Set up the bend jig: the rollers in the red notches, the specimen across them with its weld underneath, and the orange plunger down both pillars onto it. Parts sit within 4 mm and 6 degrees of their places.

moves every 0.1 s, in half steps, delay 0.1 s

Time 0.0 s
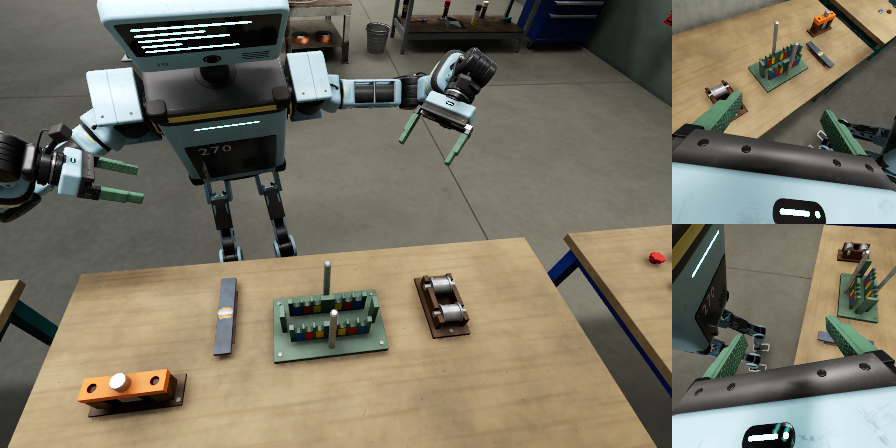C549 R397627385576556532547486413110e307650394 L554618408451562439423502564110e566631501

hold
B501502500
B503507499
B506513497
B509519495
B512525494
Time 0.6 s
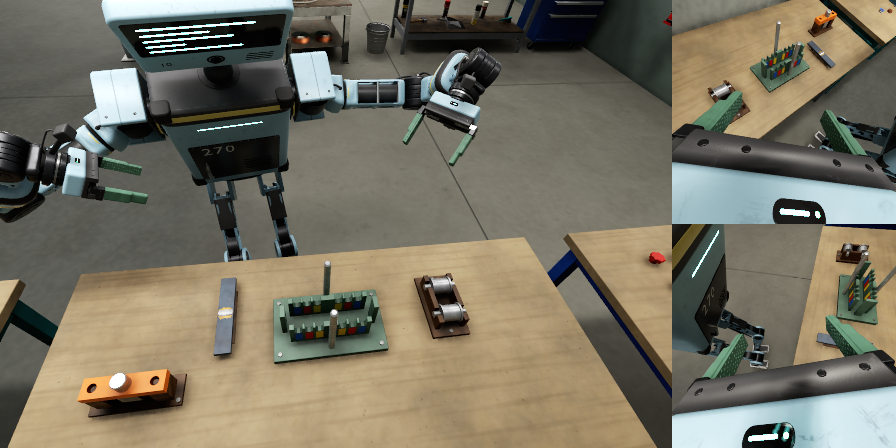C549 R400627384576556532547486413110e310650394 L558618407451562439423502564110e570631500

B514530493
B515532493
B516534493
B516535492
B516533492
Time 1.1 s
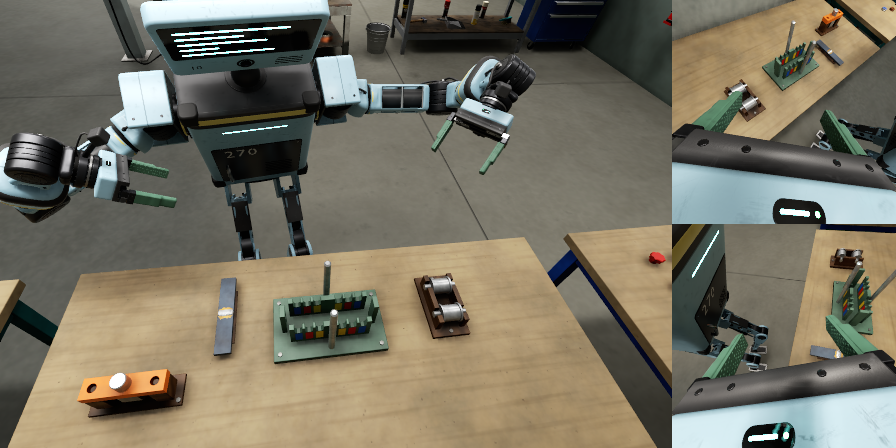C549 R416627382577556530545486412110e325650394 L574618400449562440425502566110e587631494

B515530493
B513527494
B510522495
B507517496
B505510498
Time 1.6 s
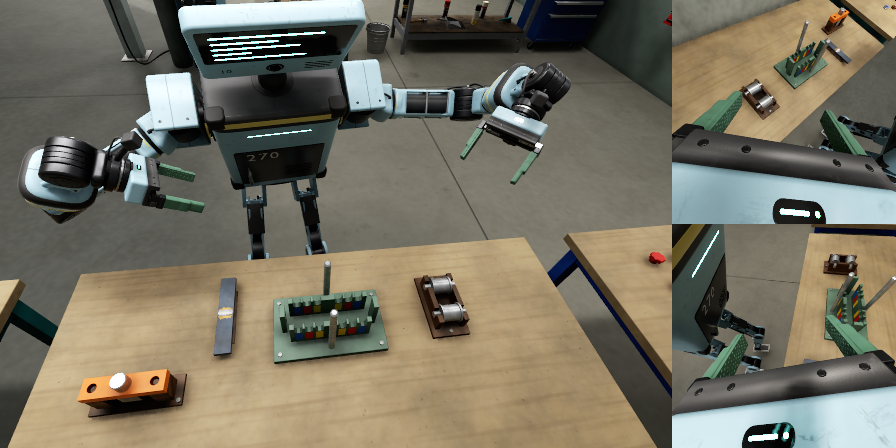C549 R430627380578556528542486411110e340650394 L589618394447562442427502568110e605631487

hold
hold
hold
hold
hold
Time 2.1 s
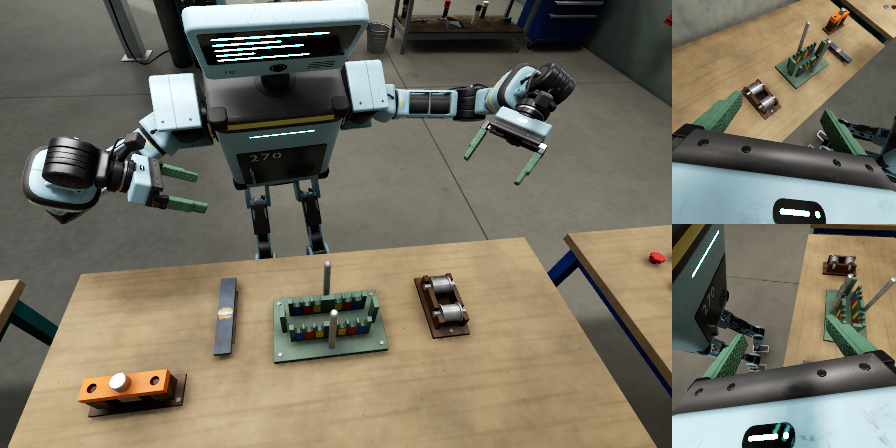C549 R431627380578556528542486410110e342650394 L589618394447562442427502568110e607631486

hold
hold
hold
hold
R500500500500500500460 L500502500500500500490
R502504497500504500460 L499510495500496500500
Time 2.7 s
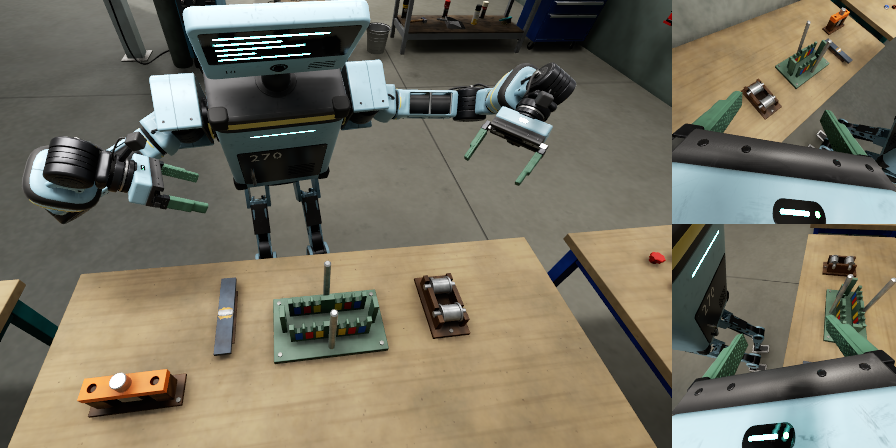C549 R431627380578556528542486410110e342650394 L590618394447562442427502568110e607631486

R502510492502510501460 L494522490503492499500
R504518489503518502473 L489542479505484499500
R506526482505524503500 L483560469505474499500
R507534476504532505500 L481578461508468498500
R509538473506536506500 L479588457508464498500
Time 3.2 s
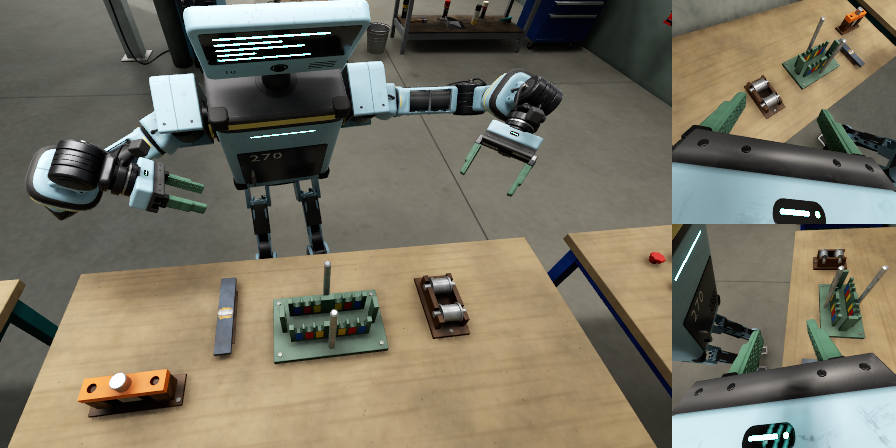C549 R432631377580557520531489406062e339650398 L588627389455564438419500559100e607627492

R510540471506538506500 L478594454508462498500
R509540470507538504500 L478594454508462498500
R507540472507538504500 L478594454508464498500
R507540472506538506500 L477592456509462496500
R507538472506538506500 L479590457509462496500
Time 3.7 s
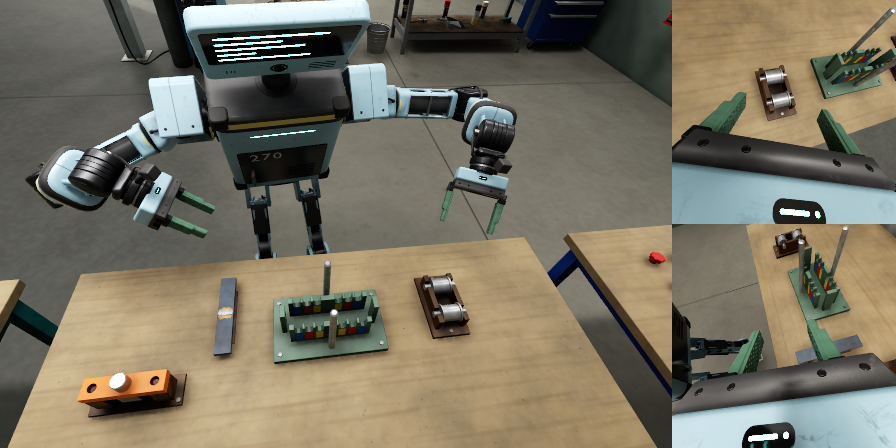C549 R435642369580560495497496400062e333648405 L582652377479570432404498528100e607634488

R507540472506536506500 L479588457508462498500
R505540473504536505500 L481588458508464498500
R505540473505538503500 L481582461508466498500
R505540473507538504500 L487560471507474497500
R506540474506538506500 L491538483504482498500
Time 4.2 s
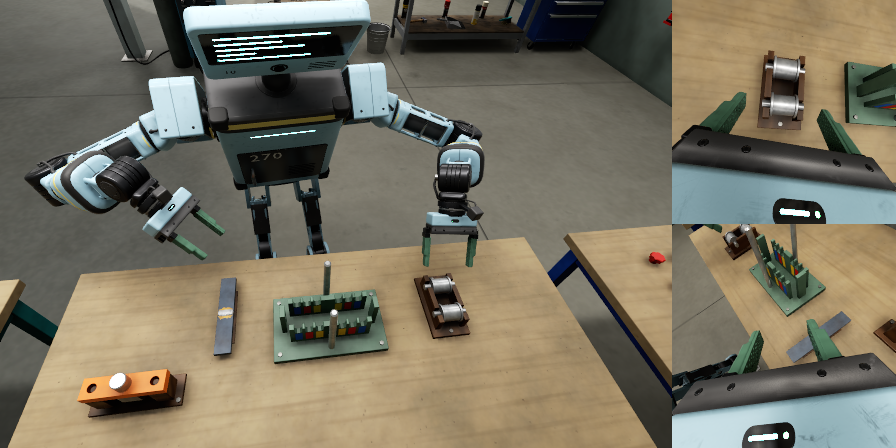C549 R436653361571565472463500407062e333648406 L576676366502576435400499495100e603654470

R504538474506538506500 L499518495
R504538474506538506500
R504540474506538506500
R504540474507538504500 L500500500
R504540474507538504500
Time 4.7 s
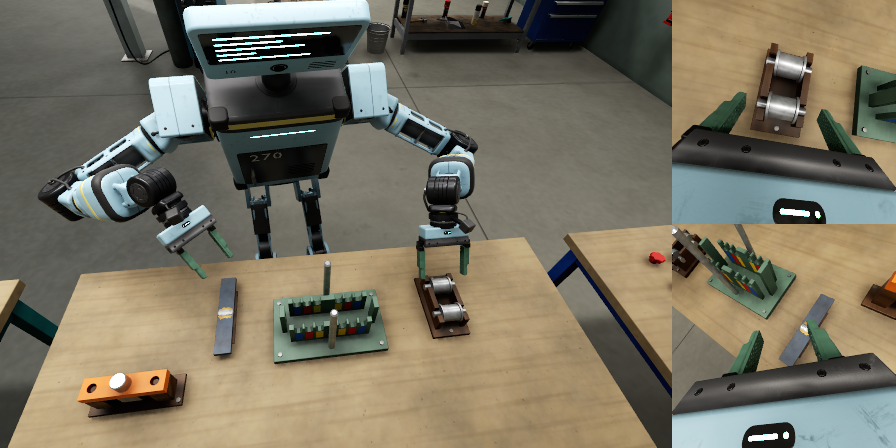C549 R437664354554570454433502426062e340656399 L575681364508577437401500487100e601659466

R503540476506538506500
R503540476506538506500
R503540476506538506500
R503540476506538506500
R502540478506538506500
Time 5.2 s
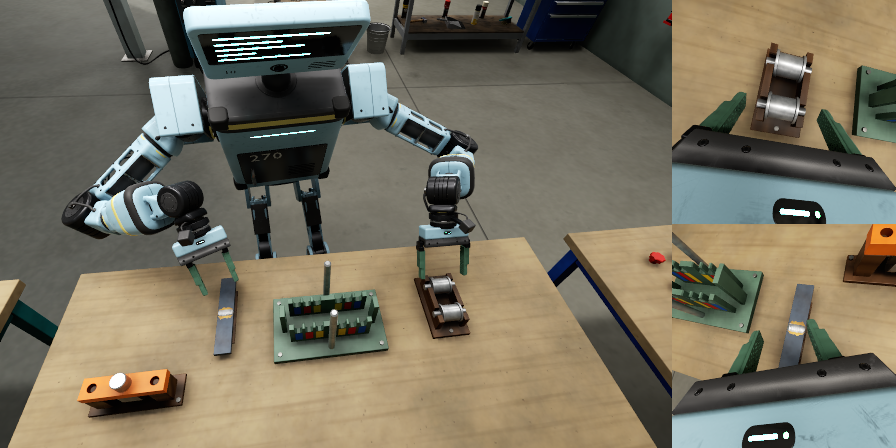C549 R438675347532575443411503454062e352666393 L575681364508577437401500487100e601659466

R502540478506536506500e547520479
R502536480506534506500e539508477
R501526487505526503500e527498481
R501518491503516502500e514496488
R500508496502508501500e506496494
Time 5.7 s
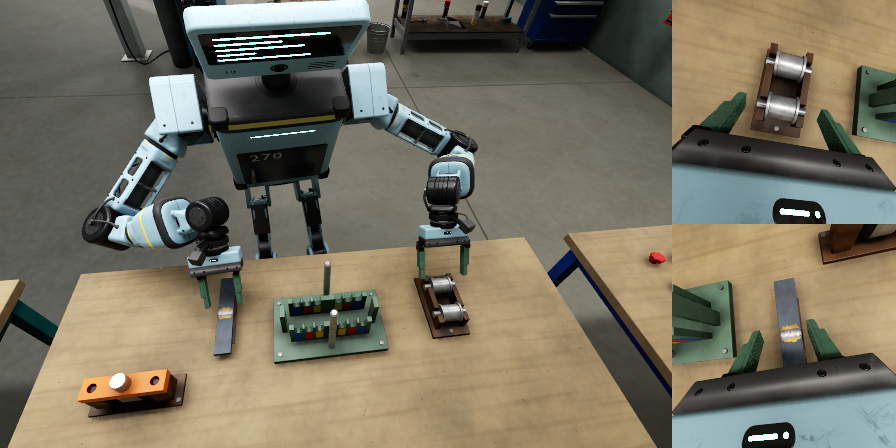C549 R439685342510579440401500484062e363670387 L575681364508577437401500487100e601659466

hold
hold
hold
L499506497
L500512496
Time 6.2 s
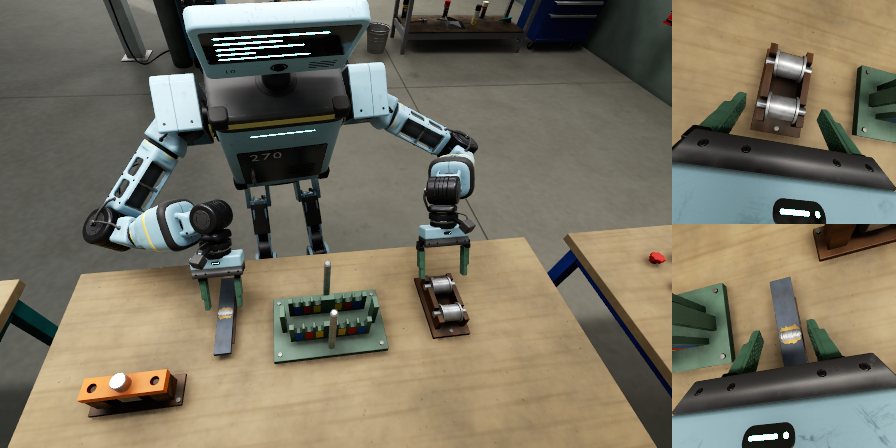C549 R439686342508580440401500488062e364669386 L575681364508577437401500487100e601659466

L501524494
L501532491
L500540488e496512500
L501544487e496512500
L502534492
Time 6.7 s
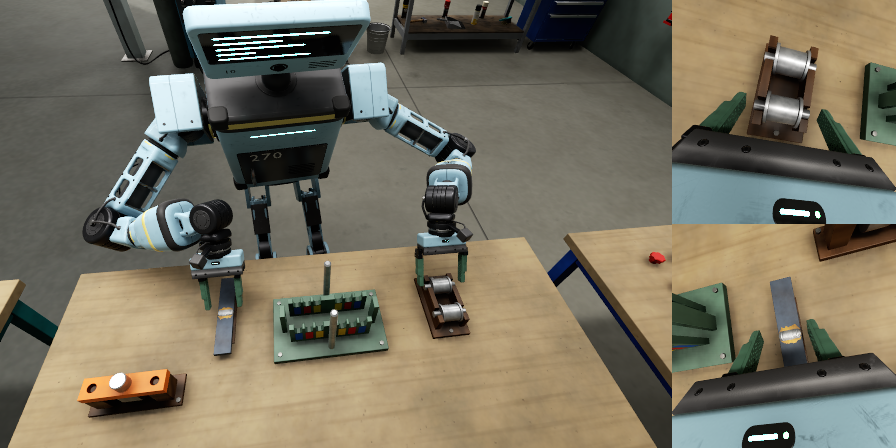C549 R439686342508580440401500487062e364669386 L575688362508577437401500487100e600661466

L500520496498498499460
L499508497497498501460
L498504499499500502460
L500502500500500500490
L501502498502500501490
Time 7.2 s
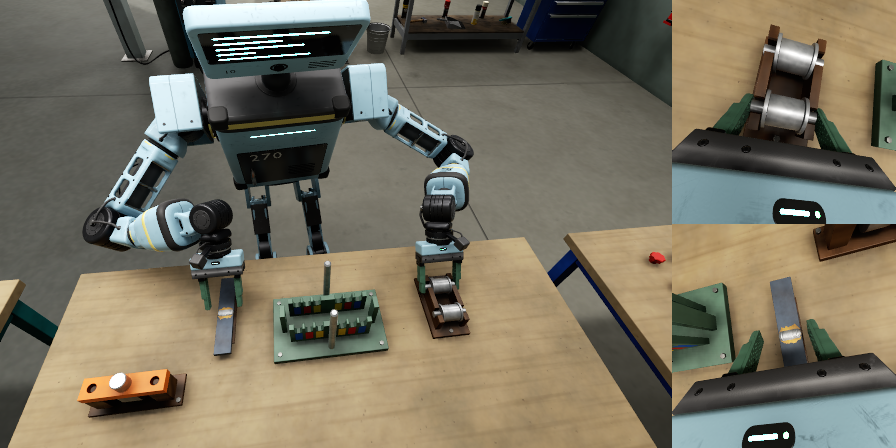C549 R439685342508580440401500487062e364669386 L575693360509576436401500487082e599663466

L501502498502500501490
hold
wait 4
L500494500
L500484500
L501462498
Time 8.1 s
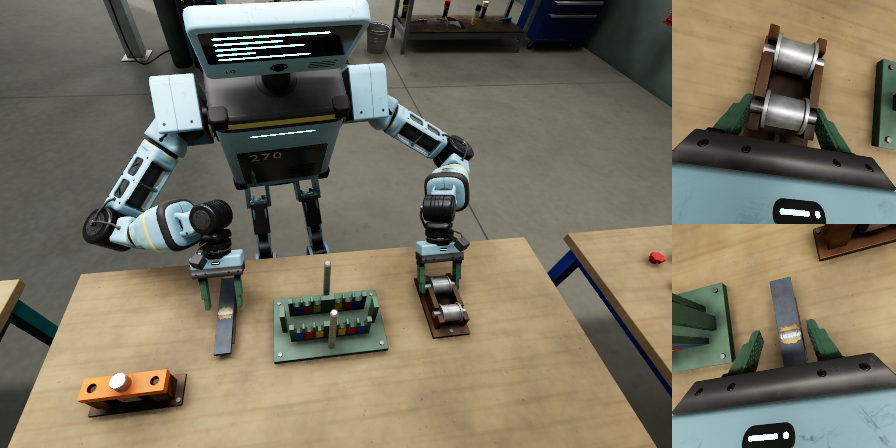C549 R439686341508580440401500487062e364669386 L575693360509577437401500487082e599663466

L498440499
L494426499498502499500
L489424496499506497500
L470426487500512496500
L452436478503518495500
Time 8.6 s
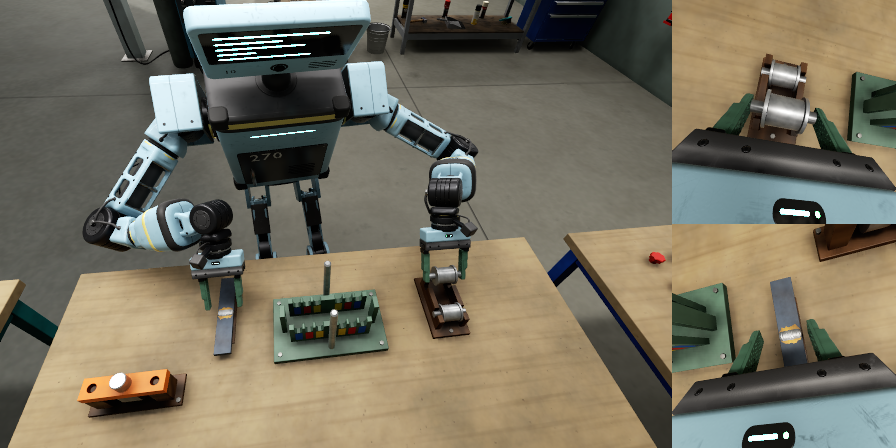C549 R439685341508580440401500487062e364669386 L574677359508577437401501489082e600659462

L432442469505526491500
L421448464504530489500
L413450462504534489500
L413452462504534489500
L413452462504534489500
